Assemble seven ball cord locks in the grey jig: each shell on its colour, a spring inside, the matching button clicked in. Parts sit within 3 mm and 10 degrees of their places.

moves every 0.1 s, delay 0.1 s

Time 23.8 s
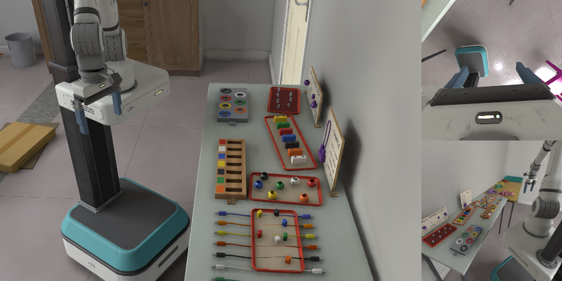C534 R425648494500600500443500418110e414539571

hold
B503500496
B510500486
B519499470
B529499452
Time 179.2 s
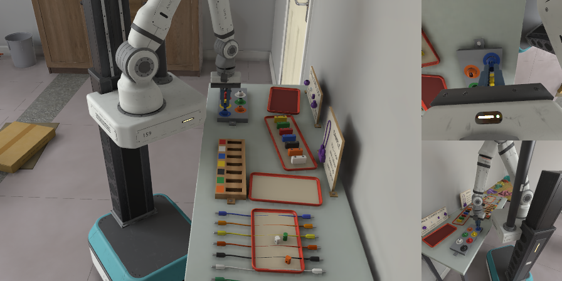C534 R511697608500600500400500501009e487551594

R500510499
R500513500
R500512500
R500511500
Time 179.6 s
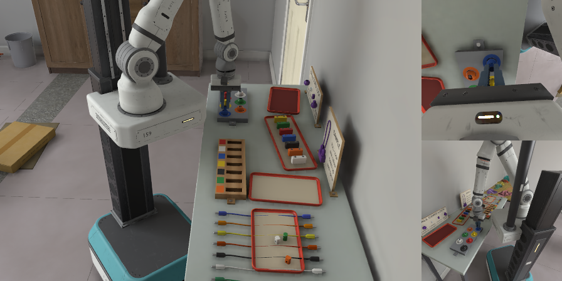C534 R511701608500600500400500501009e491554596

R500512500
R500512500
R500512500
hold
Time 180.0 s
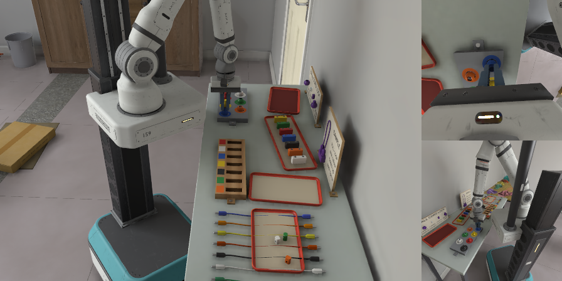C534 R511702608501600500400501501009e492554596

hold
R500506500
R500501500500500501511
hold
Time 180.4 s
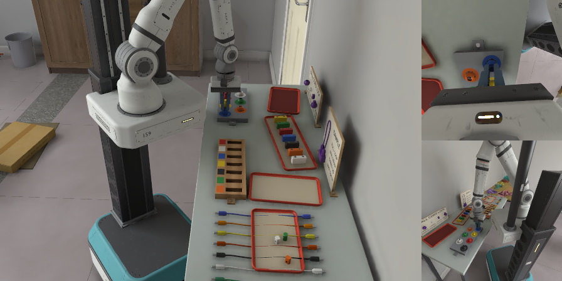C534 R511702608500600500400500501009e491554596

R500501500
hold
hold
hold
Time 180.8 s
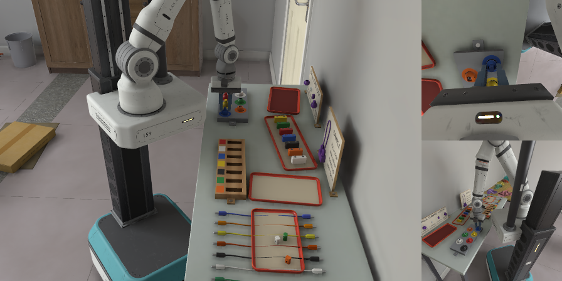C534 R511702608500600500400500501020e492554596

hold
R500490499500499500500
R502480496500498500500
R509474483500496500500
R517477468500494500500
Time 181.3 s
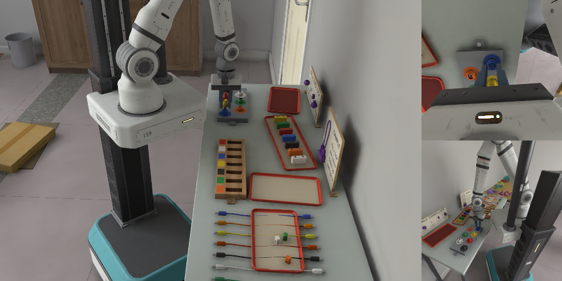C534 R512697607500600500400500499020e487549591

R523485456500492500500
R524494450500492500500
R522499447500492500500
R519501445500492500500
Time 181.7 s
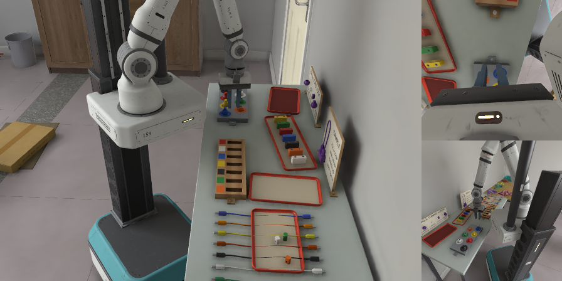C534 R520691591500600500401500489020e487547580

R515501444499492500500
R514501444499492500500
R513500444499492500500
R511500443500492500500
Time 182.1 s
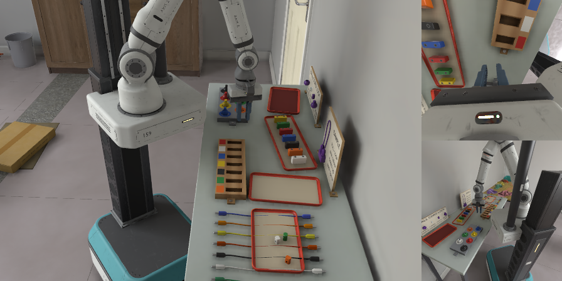C534 R528691566500600501403500477020e491548564

R511501443499492500500
R510501443499492500500
R510501443499492500500
R509501443500492500500
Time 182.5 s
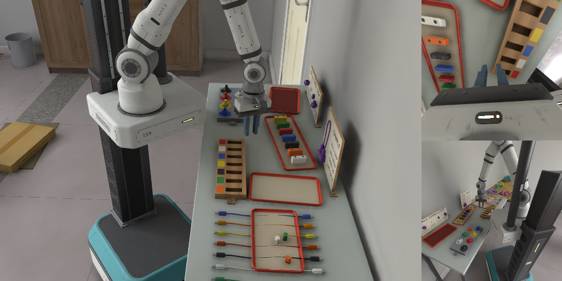C534 R532691543500600500406500466020e493550550

R508501443500492500500
R508501443499492500500
R507501443499492500500
R507500443499492500500
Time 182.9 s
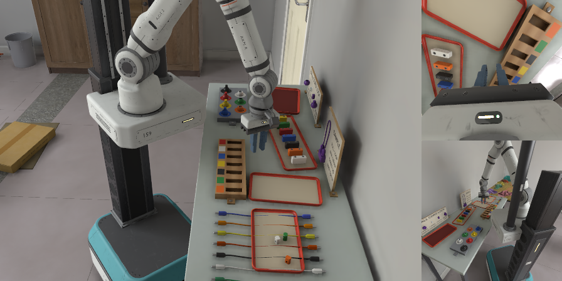C534 R536691519500600501411500455020e494554538

R507501443499492500500
R507501443499492500500
R507501443500492500500
R506500444500492500500
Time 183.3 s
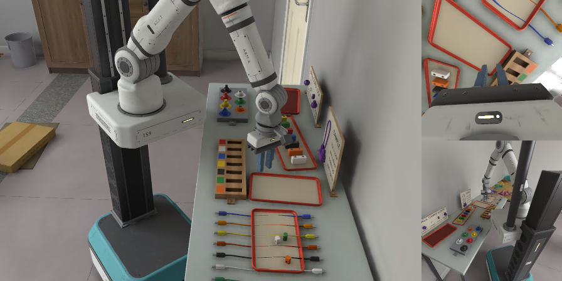C534 R539691496500600500416500445020e494560525

R506500444500492500500
R507500444499492500500
R507501443499492500500
R506501444499493499500
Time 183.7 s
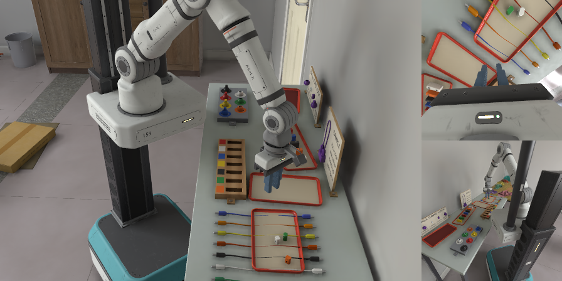C534 R542691472500600500423500436020e495568513

R506500444500493499500
R506500444500492500500
R507503443500492500500
R506506445499492500500
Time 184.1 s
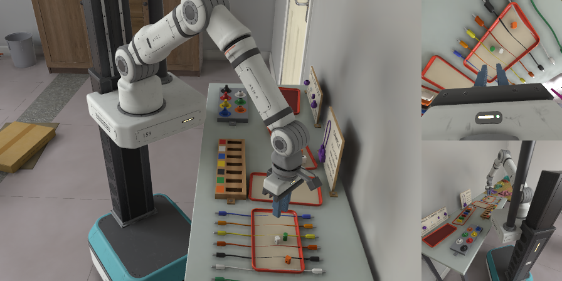C534 R545691449500600501431500427020e495581501

R506514452499492500500
R505522461499493500500
R503526477500495500500
R501523491500497500500
